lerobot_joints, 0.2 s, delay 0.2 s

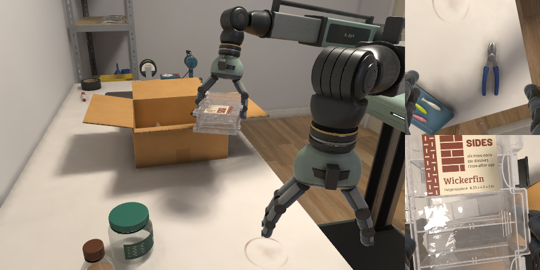R joints -15 98 162 11 -83 40, 658 41 230, 21 26 -94, 90 -43 8, 106, tips 0 -64 146, 12 55 146, -12 63 148. L joints 30 95 248 0 -95 -53, 628 503 192, 0 0 -100, -92 39 0, 126, tips 0 75 145, 12 -74 147, -12 -74 147. Torso joints 619. Camera 880 847 528, -19 -89 -41, -98 21 0
{"right_j1.pos": -14.9, "right_j2.pos": 98.2, "right_j3.pos": 162.0, "right_j4.pos": 11.3, "right_j5.pos": -82.6, "right_j6.pos": 40.0, "right_grip.pos": 84, "right_thumb_x.pos": 0.0, "right_thumb_y.pos": -64.4, "right_thumb_z.pos": 146.5, "right_index_x.pos": 11.5, "right_index_y.pos": 55.1, "right_index_z.pos": 146.1, "right_middle_x.pos": -11.5, "right_middle_y.pos": 63.2, "right_middle_z.pos": 147.8, "left_j1.pos": 29.8, "left_j2.pos": 95.0, "left_j3.pos": 248.5, "left_j4.pos": -0.3, "left_j5.pos": -95.0, "left_j6.pos": -53.0, "left_grip.pos": 100, "left_thumb_x.pos": 0.0, "left_thumb_y.pos": 75.1, "left_thumb_z.pos": 145.4, "left_index_x.pos": 11.5, "left_index_y.pos": -74.1, "left_index_z.pos": 146.5, "left_middle_x.pos": -11.5, "left_middle_y.pos": -74.1, "left_middle_z.pos": 146.5, "t1.pos": 618.7}

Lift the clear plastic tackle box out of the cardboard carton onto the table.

{"right_j1.pos": -28.4, "right_j2.pos": 97.5, "right_j3.pos": 191.6, "right_j4.pos": 2.3, "right_j5.pos": -79.4, "right_j6.pos": 65.1, "right_grip.pos": 72, "right_thumb_x.pos": 0.0, "right_thumb_y.pos": -39.7, "right_thumb_z.pos": 149.2, "right_index_x.pos": 11.5, "right_index_y.pos": 32.6, "right_index_z.pos": 146.7, "right_middle_x.pos": -11.5, "right_middle_y.pos": 47.4, "right_middle_z.pos": 150.9, "left_j1.pos": 29.8, "left_j2.pos": 95.0, "left_j3.pos": 248.5, "left_j4.pos": -0.3, "left_j5.pos": -95.0, "left_j6.pos": -53.0, "left_grip.pos": 100, "left_thumb_x.pos": 0.0, "left_thumb_y.pos": 75.2, "left_thumb_z.pos": 145.4, "left_index_x.pos": 11.5, "left_index_y.pos": -74.1, "left_index_z.pos": 146.5, "left_middle_x.pos": -11.5, "left_middle_y.pos": -74.1, "left_middle_z.pos": 146.5, "t1.pos": 618.7}
